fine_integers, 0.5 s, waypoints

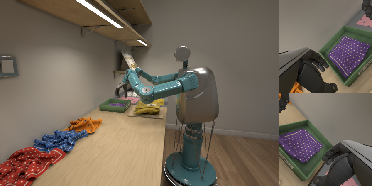R 626 -113 927, -7 4 -100, 99 14 -7, 46, tips 15 16 124, 21 77 126, 4 77 125. L 625 118 927, -8 -4 -100, -99 13 7, 45, tips 15 -17 124, 21 -77 125, 4 -77 125. Base. Camera 243 1209 1220, 20 -95 -22, -98 -21 1
62577,-11290,92697,-20037,-23149,273,4574,1490,1635,12444,2124,7740,12554,432,7680,12512,62499,11752,92737,20109,-22989,-317,4548,1516,-1659,12430,2134,-7690,12514,416,-7725,12533,0,0,0

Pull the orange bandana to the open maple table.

62584,-11255,92711,-19913,-23066,198,4594,1500,1617,12445,2119,7762,12551,436,7688,12508,62504,11737,92739,20101,-22992,-315,4539,1533,-1673,12430,2128,-7672,12510,420,-7767,12528,0,4369,17
